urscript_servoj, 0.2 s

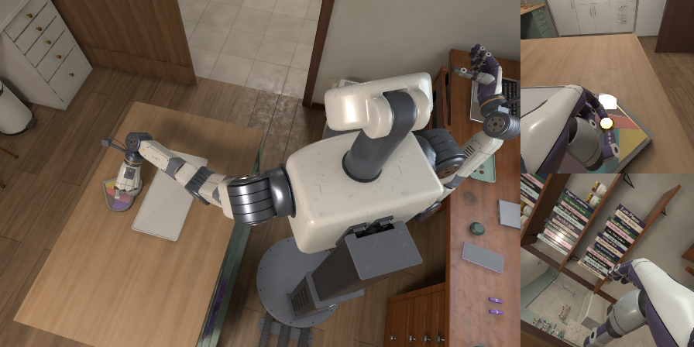R joints -6 15 75 137 77 -67 65, 346 -492 467, 87 48 9, 48 -88 3, 96, tips 15 -12 123, 21 106 124, 4 106 125, -13 107 122, -28 104 102. L joints 32 17 36 49 -56 -90 143, 421 669 27, 9 54 -84, 98 -21 -3, 10, tips 17 -29 107, 18 -64 108, 6 -45 63, -10 -43 56, -22 -42 51. Torso joints 853. Base. Camera -196 283 1164, 43 -12 -90, -26 -97 1
servoj([-0.0962, 0.2540, 1.3167, 2.3875, 1.3369, -1.1662, 1.1288]) # right
rq_move(0) # right
set_thumb([0.015, -0.012, 0.123]) # right
set_index([0.021, 0.106, 0.124]) # right
set_middle([0.004, 0.106, 0.125]) # right
set_ring([-0.013, 0.107, 0.122]) # right
set_little([-0.028, 0.104, 0.102]) # right
servoj([0.5576, 0.2977, 0.6294, 0.8588, -0.9690, -1.5695, 2.4929]) # left
rq_move(229) # left
set_thumb([0.017, -0.029, 0.107]) # left
set_index([0.018, -0.064, 0.108]) # left
set_middle([0.006, -0.045, 0.063]) # left
set_ring([-0.010, -0.043, 0.056]) # left
set_little([-0.022, -0.042, 0.051]) # left
set_torso([0.853])
set_base([0.000, 0.000, 0.0000])

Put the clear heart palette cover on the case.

servoj([0.5581, 0.2984, 0.6293, 0.8543, -0.9686, -1.5682, 2.4949]) # left
rq_move(210) # left
set_thumb([0.016, -0.023, 0.107]) # left
set_index([0.017, -0.070, 0.108]) # left
set_middle([0.006, -0.044, 0.064]) # left
set_little([-0.021, -0.041, 0.051]) # left
